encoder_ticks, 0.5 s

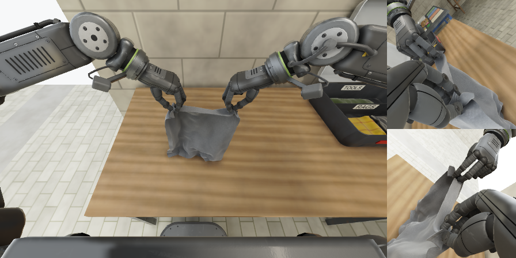R joints 121 60 -105 123 -56 51 155, 407 -108 284, 6 10 -99, 17 98 11, 0, tips 13 37 102, 20 47 105, 4 45 104, -8 36 47, -18 35 43. L joints 100 50 -82 117 119 -61 -27, 407 56 284, 3 -11 -99, 3 99 -11, 0, tips 15 -37 102, 21 -49 105, 4 -48 104, -8 -36 47, -18 -35 43. Torso joints 706. Base. Head 0 52. Camera 128 0 549, 61 0 -79, 0 -100 0
3419,2734,857,3446,1407,2629,3810,0,13,37,102,20,47,105,4,45,104,-8,36,47,-18,35,43,3191,2616,1111,3379,3408,1359,1746,0,15,-37,102,21,-49,105,4,-48,104,-8,-36,47,-18,-35,43,706,0,0,2048,2048,2639

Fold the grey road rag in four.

3315,2666,850,3304,1416,2613,3676,0,15,50,96,18,37,101,4,38,101,-9,36,46,-18,34,43,3127,2558,1079,3240,3390,1368,1628,0,15,-49,96,19,-40,101,5,-42,101,-9,-36,47,-18,-35,43,707,0,0,2048,2049,2639
